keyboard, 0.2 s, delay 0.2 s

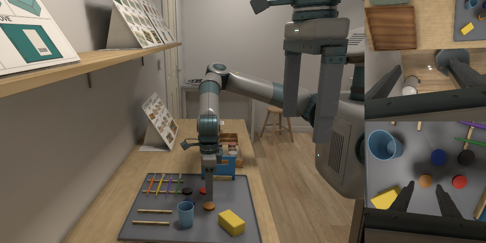R 79 557 896, 0 100 0, 6 0 100, 57. L 206 151 461, 0 100 0, 2 0 100, 128. Base. Camera 627, -1 30 95, 100 4 0

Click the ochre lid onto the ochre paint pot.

R> d1 f7
